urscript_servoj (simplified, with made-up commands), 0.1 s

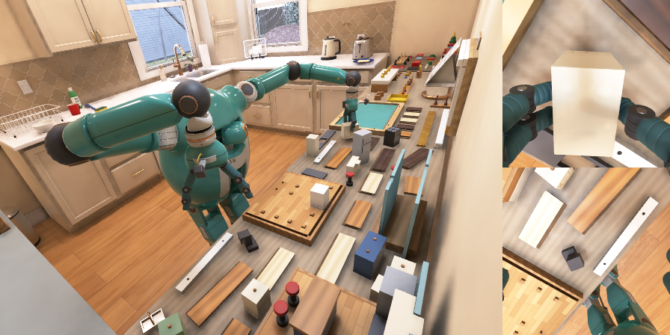R joints 110 93 -78 104 -67 100 -2, 402 -363 279, 0 0 -100, -79 -62 -1, 126, tips 0 -75 146, 12 74 147, -12 74 147. L joints 53 96 -53 79 -80 80 -57, 412 589 77, 0 0 -100, 57 -82 0, 43, tips 0 30 145, 12 -30 147, -12 -30 146. Torso joints 477. Base. Camera 794 -684 639, -56 66 -51, 80 58 -13
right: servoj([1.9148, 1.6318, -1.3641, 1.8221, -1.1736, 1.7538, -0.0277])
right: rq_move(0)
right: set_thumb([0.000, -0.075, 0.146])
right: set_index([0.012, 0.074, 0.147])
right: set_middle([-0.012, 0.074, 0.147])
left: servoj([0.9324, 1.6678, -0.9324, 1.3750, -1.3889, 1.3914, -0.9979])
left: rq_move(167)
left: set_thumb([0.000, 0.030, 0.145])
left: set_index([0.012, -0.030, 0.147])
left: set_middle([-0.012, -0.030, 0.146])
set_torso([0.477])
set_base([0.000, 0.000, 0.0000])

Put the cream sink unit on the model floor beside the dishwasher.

right: servoj([1.9140, 1.6320, -1.3647, 1.8218, -1.1739, 1.7529, -0.0287])
left: servoj([1.0087, 1.6907, -0.8921, 1.4755, -1.3898, 1.4910, -0.8919])
left: rq_move(197)
left: set_thumb([0.000, 0.018, 0.142])
left: set_index([0.012, -0.021, 0.145])
left: set_middle([-0.012, -0.021, 0.144])
